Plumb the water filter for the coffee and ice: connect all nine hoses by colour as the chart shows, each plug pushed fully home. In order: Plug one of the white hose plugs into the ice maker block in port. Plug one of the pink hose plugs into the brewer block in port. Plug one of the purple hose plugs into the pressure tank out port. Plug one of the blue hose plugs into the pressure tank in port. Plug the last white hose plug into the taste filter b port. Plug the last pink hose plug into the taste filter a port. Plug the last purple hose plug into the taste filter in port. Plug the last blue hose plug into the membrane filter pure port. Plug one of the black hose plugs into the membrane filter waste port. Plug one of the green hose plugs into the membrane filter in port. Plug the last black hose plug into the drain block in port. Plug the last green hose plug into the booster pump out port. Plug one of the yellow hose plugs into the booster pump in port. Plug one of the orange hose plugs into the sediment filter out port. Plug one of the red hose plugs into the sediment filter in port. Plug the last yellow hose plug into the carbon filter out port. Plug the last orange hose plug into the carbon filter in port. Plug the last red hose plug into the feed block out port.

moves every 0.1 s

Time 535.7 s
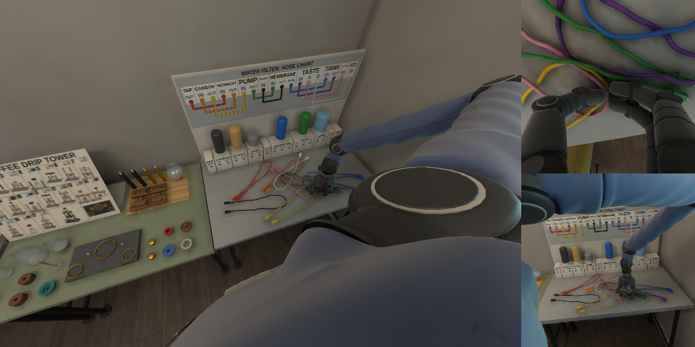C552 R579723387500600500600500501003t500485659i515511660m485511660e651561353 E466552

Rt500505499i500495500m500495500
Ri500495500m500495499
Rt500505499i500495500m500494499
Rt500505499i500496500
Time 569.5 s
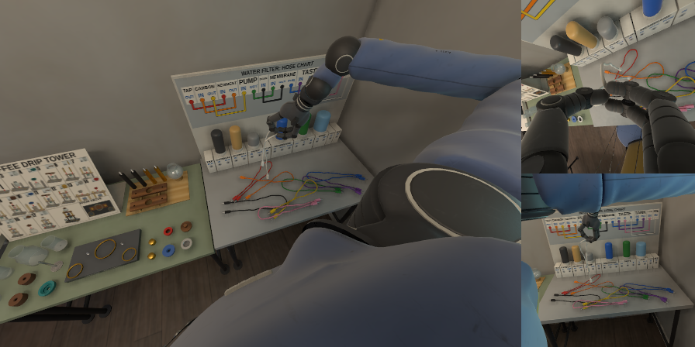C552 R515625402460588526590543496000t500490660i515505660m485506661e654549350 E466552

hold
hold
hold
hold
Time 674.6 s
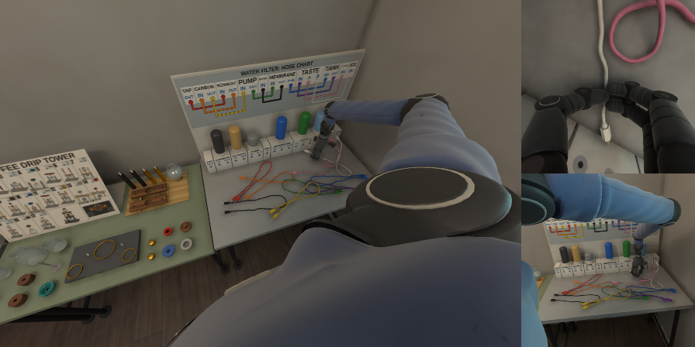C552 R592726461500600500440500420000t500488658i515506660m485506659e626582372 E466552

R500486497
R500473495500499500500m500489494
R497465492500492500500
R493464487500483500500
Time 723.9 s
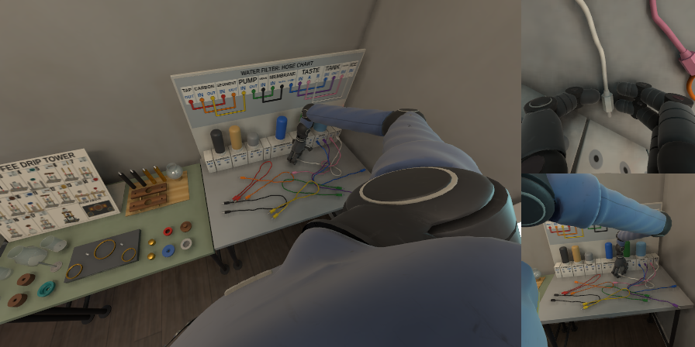C552 R555725454497600501437499423021t500477659i515521660m485521660e619595373 E466552

Ri500495500m500495500
R500501498t500503500i500496500m500495500
Rt500498500i500496500m500501500
Ri500496501m500501500
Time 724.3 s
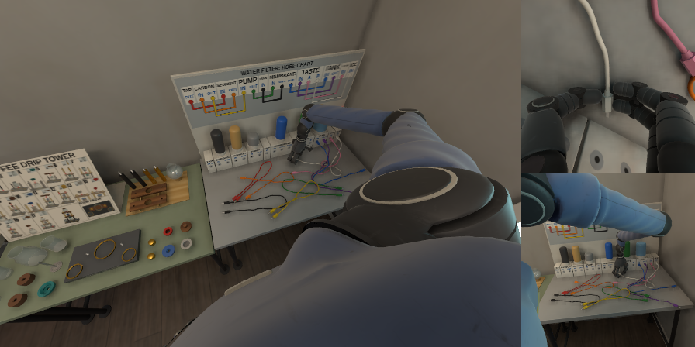C552 R556726454497600501437499423015t500479658i515516659m485518660e619595373 E466552

Ri500496501
Ri500496501
R500501499i500496501
Ri500496501
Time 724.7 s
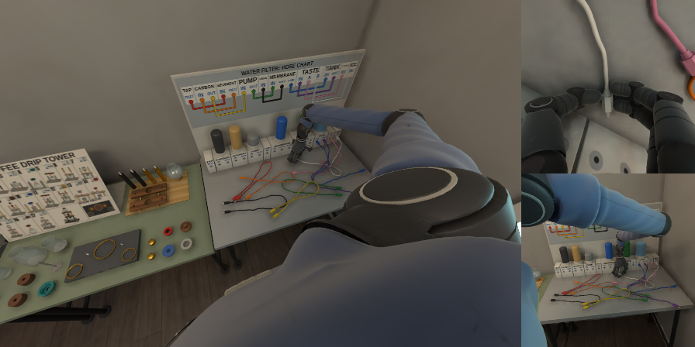C552 R556726454497600501436499423014t500478658i515511659m485519660e619595373 E466552

Ri500496501
Ri500496501
Rt500505499i500498499m500497499
Rt500511496i500495497m500492497
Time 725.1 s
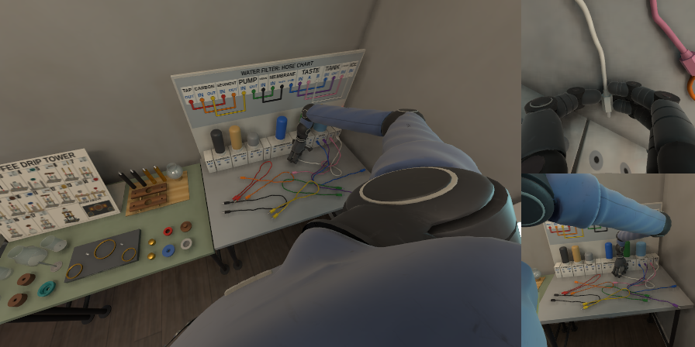C552 R556726454497600501436499423012t500479658i515509659m485518660e619595373 E466552

Rt500516492i500491494m500488494
R500501498t500514493m500488495
Ri500490495
hold
hold
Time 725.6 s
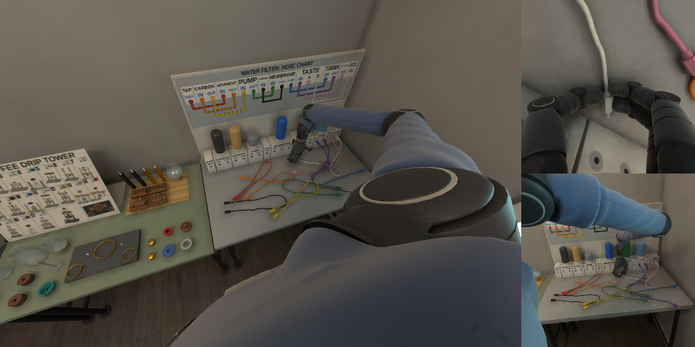C552 R556726454497600501437499423008t500482657i515509658m485517659e619595373 E466552

R501488498500501500500
R504474498501503499500
R511461497503508498500t500514493i500488494m500489495
R518453495504514497500
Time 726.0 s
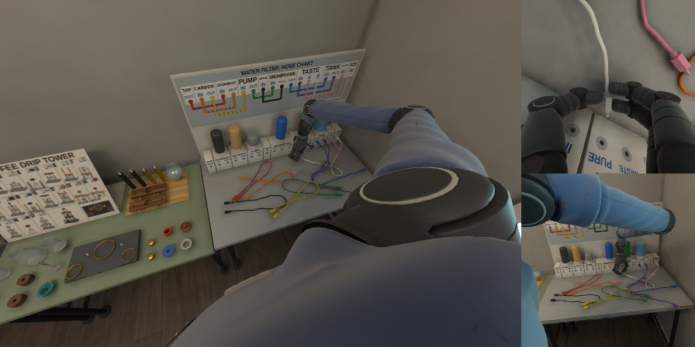C552 R558717453499600504432502427008t500482657i515509659m485516659e624590371 E466552

R526451495505519495500
R531457495506521494500
R540475495505522494500
R548494496504522493500
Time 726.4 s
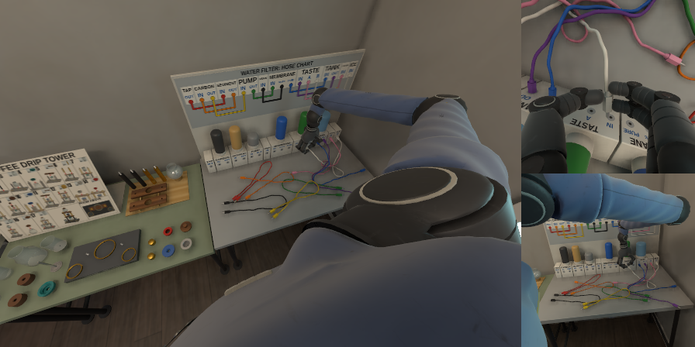C552 R573700452509599511413514452007t500483658i515509660m485516659e635579367 E466552

R546508502504522492500
R536515511504521492500
R516521523503513492500
R497523531503505493500
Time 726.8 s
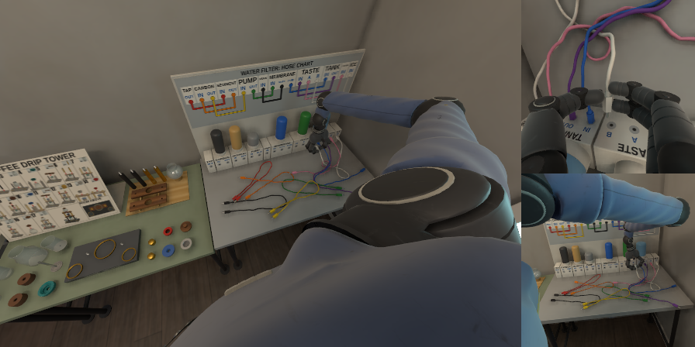C552 R588706458523597512405525480007t500483658i515509660m485516659e631583368 E466552

R490519527502501494500
R492512519
R495504509
hold
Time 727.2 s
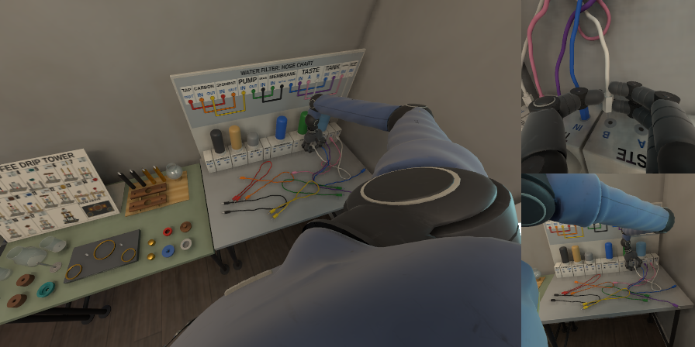C552 R586713466528595512407530481007t500483658i515509660m485516660e622591372 E466552

hold
hold
hold
hold
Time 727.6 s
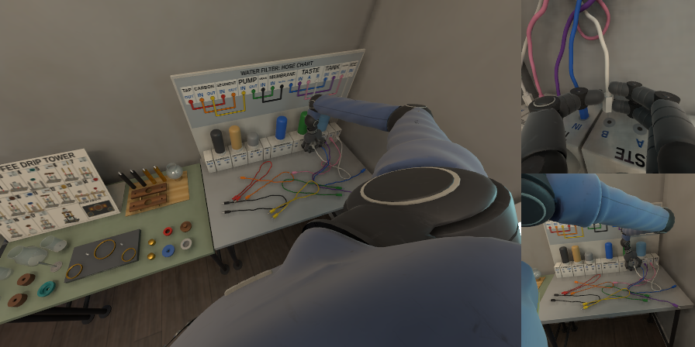C552 R585713467528595513407530481007t500483658i515509660m485516660e621591373 E466552

R499498500
R498497499
hold
hold
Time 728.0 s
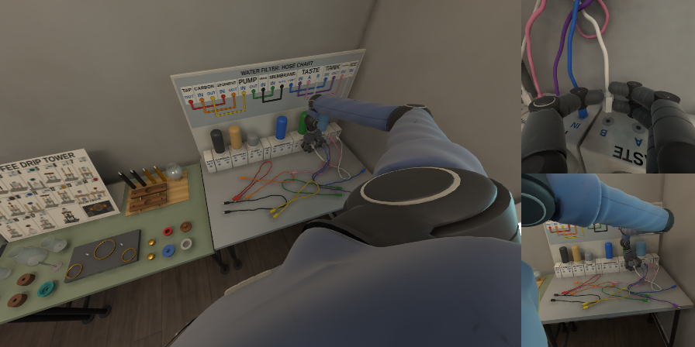C552 R585713467528595513407530481007t500483658i515509660m485516660e621591373 E466552

R500498499
hold
R500498500500498499500
R500497502498496499500
R499496504497495499500
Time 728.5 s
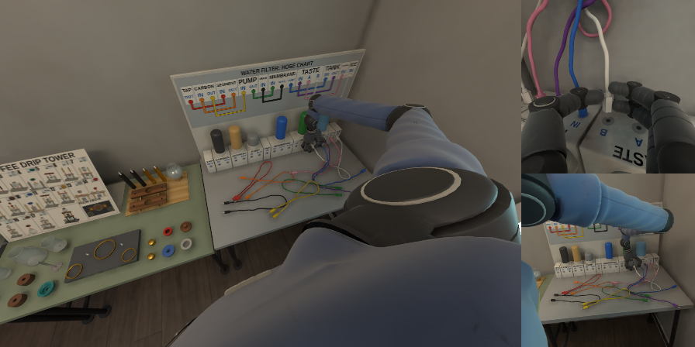C552 R585713467529595513407531479007t500483658i515509660m485516660e620591374 E466552

R498496504
R497497504
R498498504
R498498504
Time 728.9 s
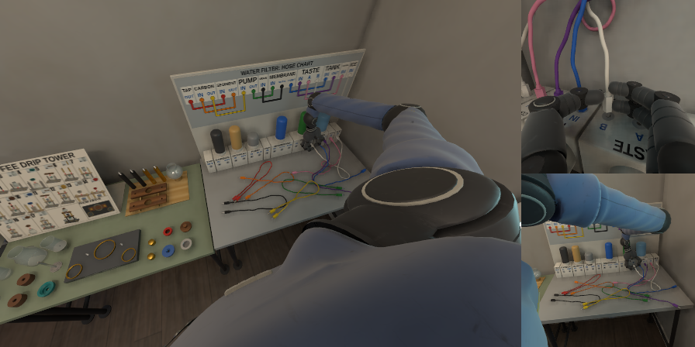C552 R585712470529595512408531475007t500483658i515509660m485516660e618592375 E466552

R498498504
R498498505
R498498506
R498498505
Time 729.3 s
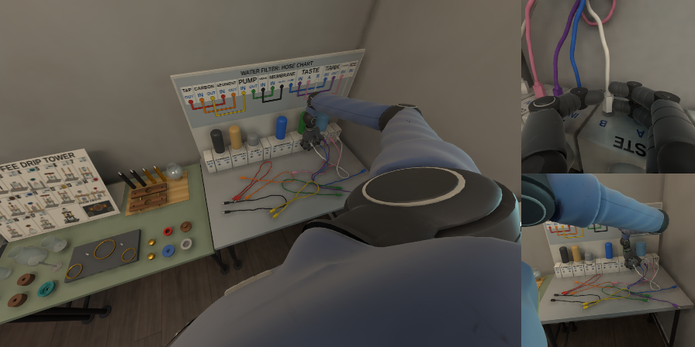C552 R584713472529595512408531474008t500483658i515509660m485516660e616593376 E466552

R497497506
R497497508501499500500
R497498508502497501500
R497498508503496501500
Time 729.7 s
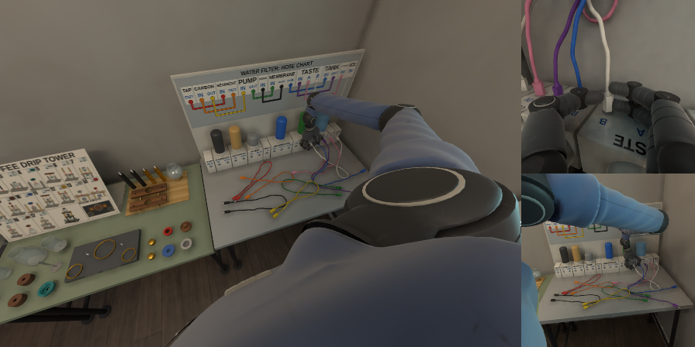C552 R584713474528595514409531472008t500483657i515510660m485516660e616593377 E466552

R497497508502497501500
R497497508502498501500
hold
hold
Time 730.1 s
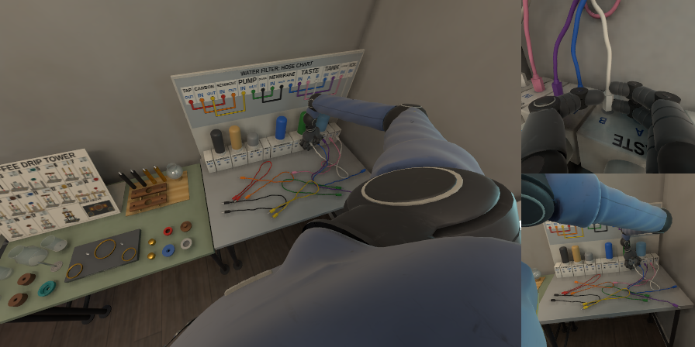C552 R584713474527595517410531470007t500483657i515510660m485516660e619592376 E466552

R498498502
R500498497
R500498497
hold
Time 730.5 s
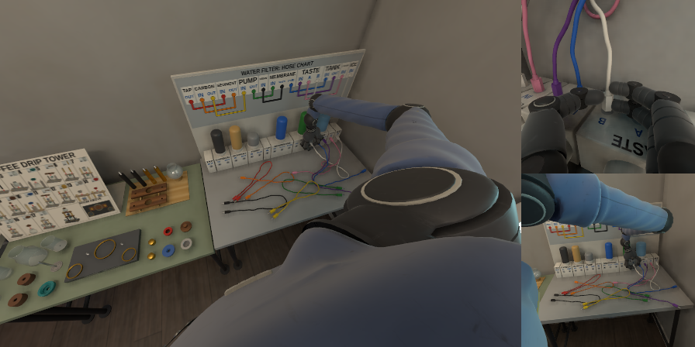C552 R584713473527595518410531470007t500483657i515510660m485515659e620591374 E466552

hold
R500497497
R501498495
hold
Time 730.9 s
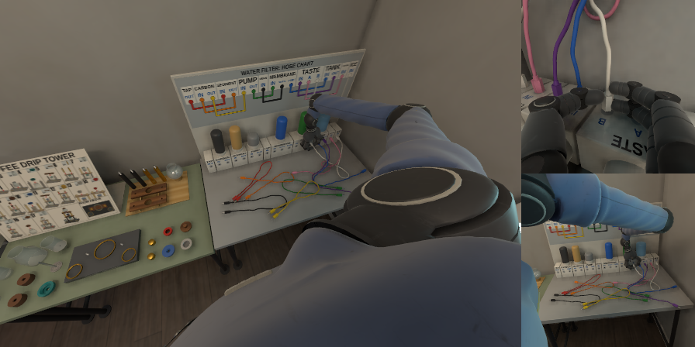C552 R584713472527595517410531470007t500483658i515510660m485515659e621591373 E466552

hold
R501497496
hold
R501498497
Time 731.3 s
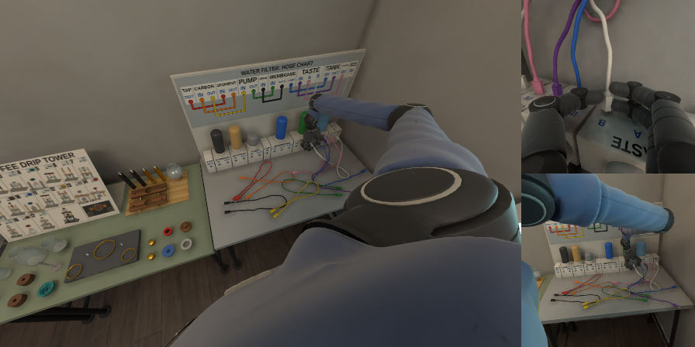C552 R584713471527595517410531470007t500483658i515510661m485515659e621591373 E466552

hold
hold
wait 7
R502498493
R503498489
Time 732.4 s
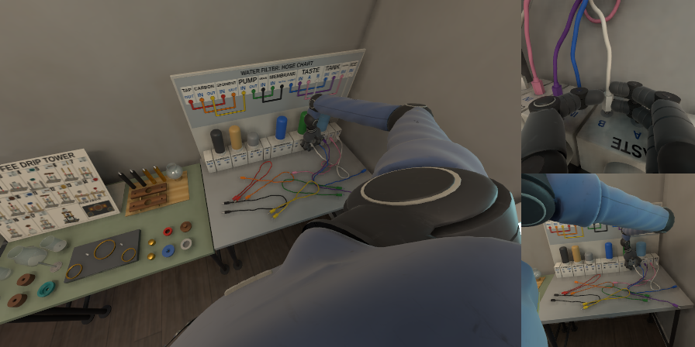C552 R584713471527595517410531470007t500483658i515510661m485515659e622590373 E466552

R504497488
R503497490
R501498494
hold
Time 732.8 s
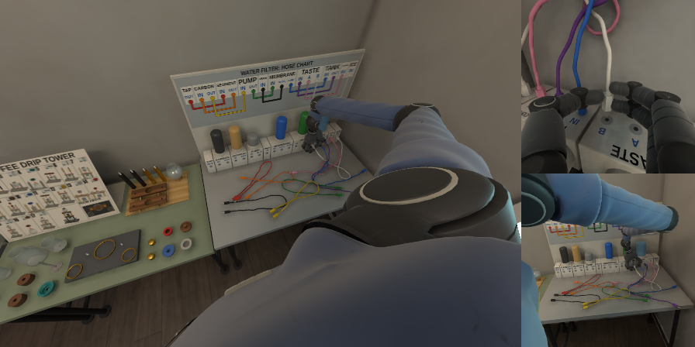C552 R585713467527595518410531470007t500483658i515510661m485515659e625589371 E466552

R500498499499500500500
hold
hold
hold
hold
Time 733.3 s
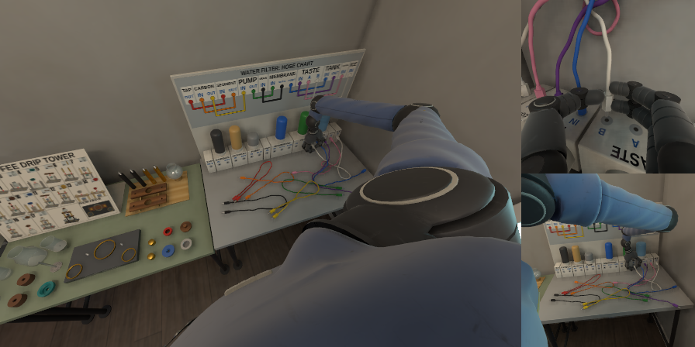C552 R586713467527595517410531470007t500483658i515510661m485515659e624589371 E466552

R500497498
hold
R500497498
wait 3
R499498500
R498498502498501499500e486504509
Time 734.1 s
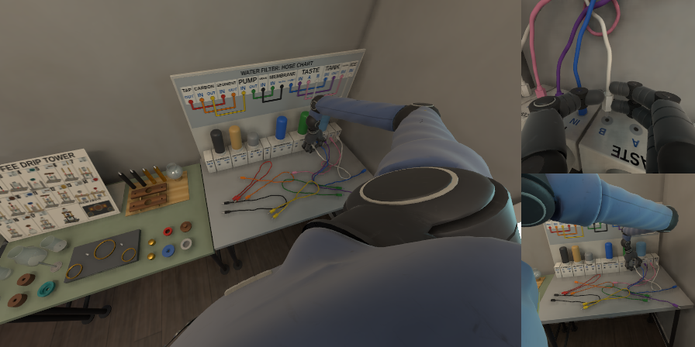C552 R586712467527595517410531470007t500483658i515510661m485515659e624589371 E466552

R497498503496502498500
R496497504496501499500
R496498504
R498497503
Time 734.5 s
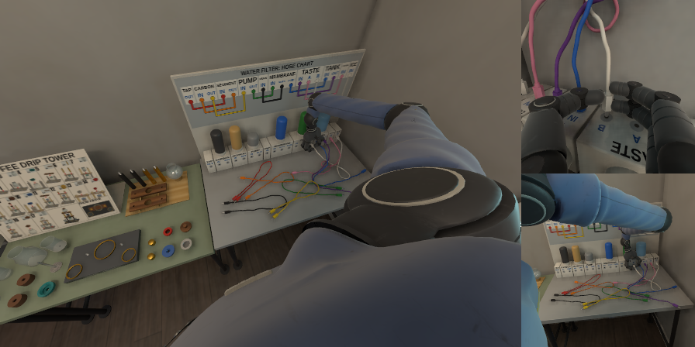C552 R585713469528595512410530470007t500483658i515510661m485515659e619591375 E466552

R498497503500501499500
R498497504
R497498504
R498498505
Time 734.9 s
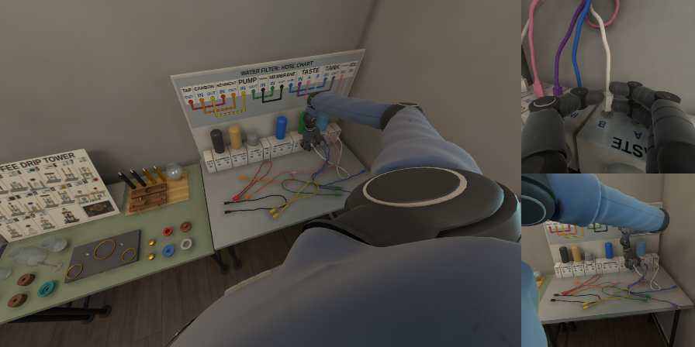C552 R584712471529595511410531470007t500483658i515510661m485515659e616592376 E466552

R498498506
R497498505
R497498506
R497498507501499500500
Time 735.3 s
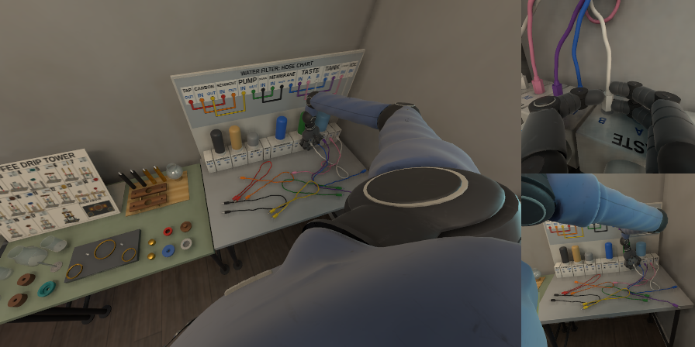C552 R584712473529595511410531470007t500483658i515510661m485515659e615592378 E466552

R496498507502497501500
R497498507502497501500
R498498504
R497498505501499500500
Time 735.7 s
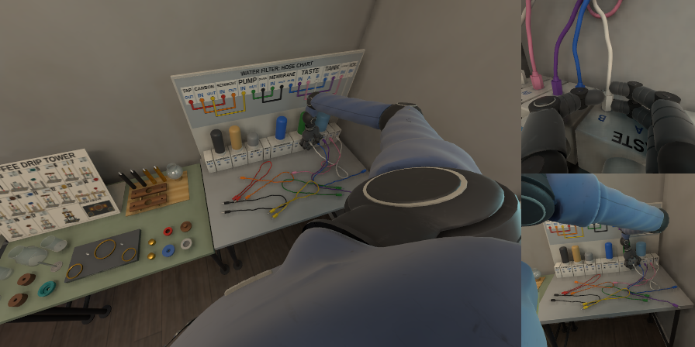C552 R583713475528595514411531467007t500483658i515511661m485515659e616592377 E466552

R497498505
hold
hold
R499498500t500512493i500487493
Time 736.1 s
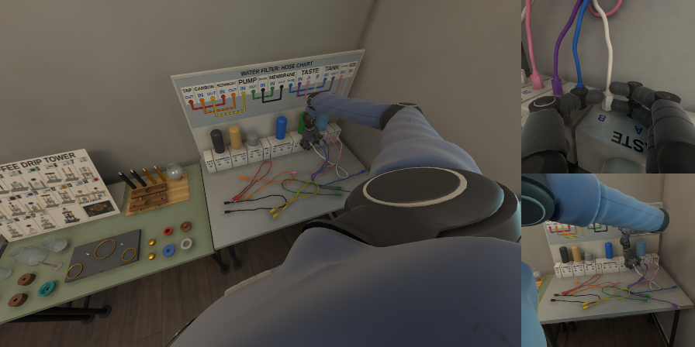C552 R583713475528595515411532467007t500483658i515511661m485515659e616592377 E466552

R500498497t500505497i500497496m500497498
R500498497t500496500i500508499m500505500
R500497497t500493501i500512499m500508501
Rt500492501i500512499m500509501
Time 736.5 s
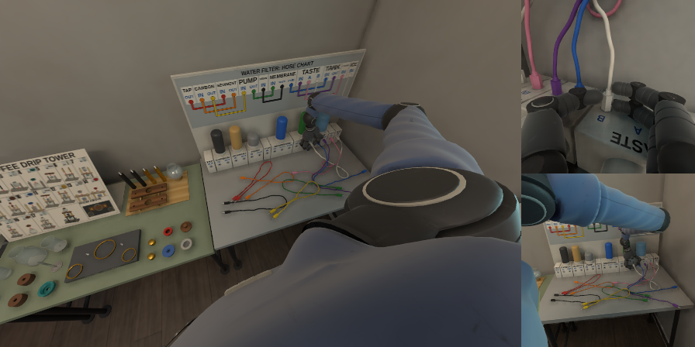C552 R583713473528595515411531467015t500480658i515516660m485518659e618591375 E466552

Rt500494501i500508500m500506501
Rt500498500i500503500m500502500
R499495497
R498485489t500501500
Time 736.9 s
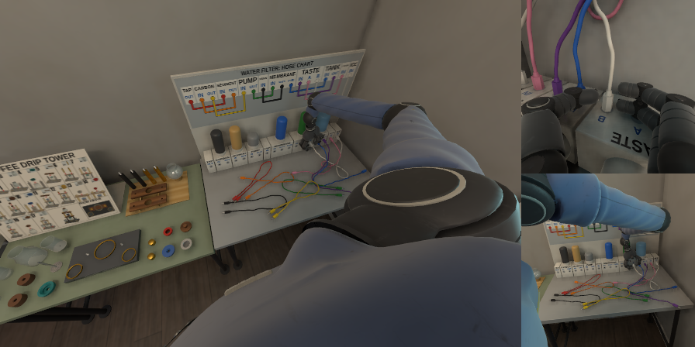C552 R583712473528595515411531467027t500475658i515524660m485524660e618591375 E466552

R498474480500499501500
R503472465500494501500
R506476453499487502500
R497485455497478503500
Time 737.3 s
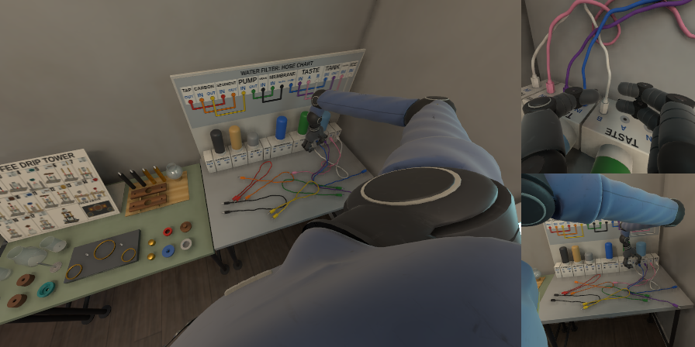C552 R584703461526595517413531461026t500475658i515524660m485524660e633580367 E466552

R484493464495471504500
R475498469494468505500
R470499471494467505500
R469499471494467504500
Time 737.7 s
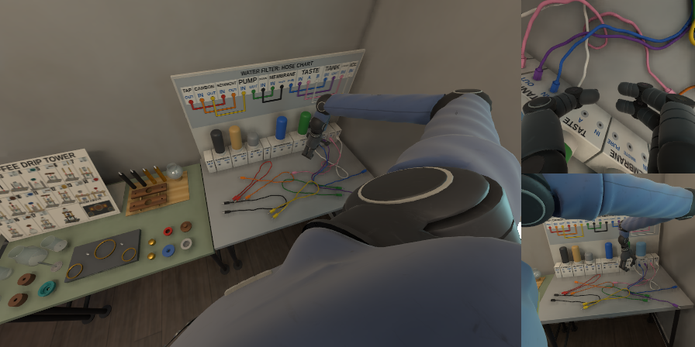C552 R574700445511597520442522422026t500475658i515524660m485524660e641573362 E466552

R468499470494466503500
R469499471494466502500
R469500472494467502500
R471504474493467501500
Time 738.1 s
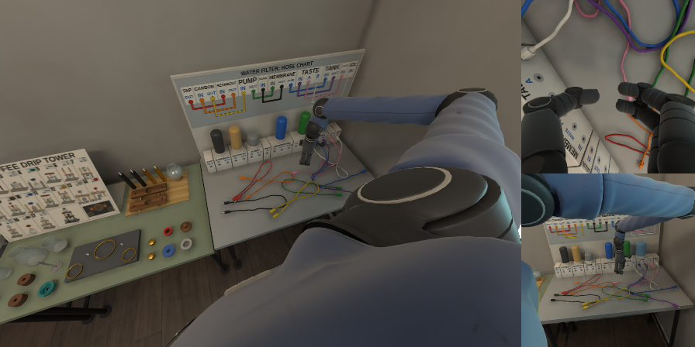C552 R560701432499599514488513402026t500475658i515524660m485524660e642572361 E466552

R476510479493468500500
R484523487493469499500
R492534493494473498500e482520512
R497534497496482499500e483520510
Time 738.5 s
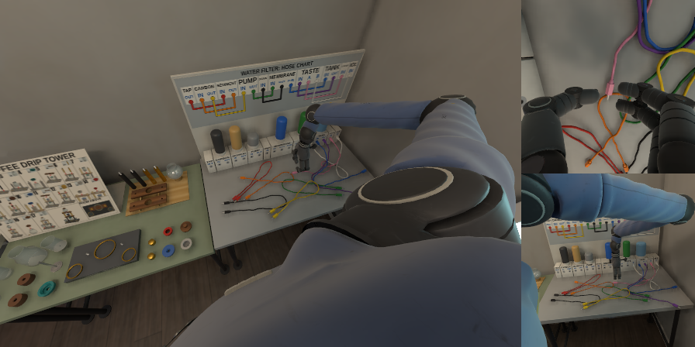C552 R553711426497600502534503406026t500475658i515524660m485524660e636579365 E466552

R499526499498493499500e489516505
R500513498499498500500
R500501498
hold
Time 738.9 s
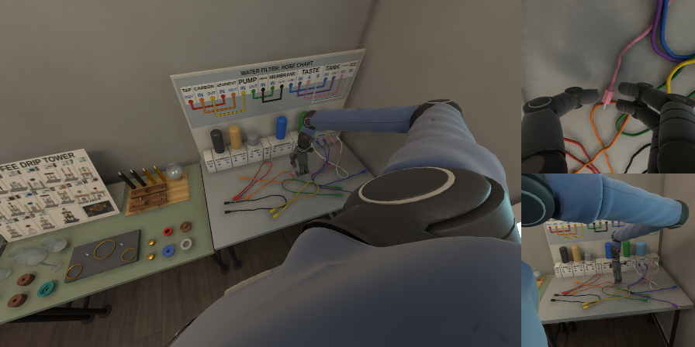C552 R552718425497600500541501409026t500475658i515524660m485524660e633583366 E466552

hold
hold
hold
R500499500
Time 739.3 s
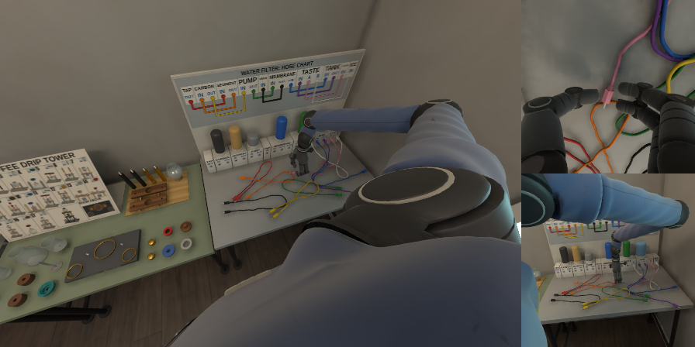C552 R552718426497600500541501409026t500475658i515524660m485524660e633583366 E466552

R500499500
hold
hold
R499500498500501499500
R499502498500502499500
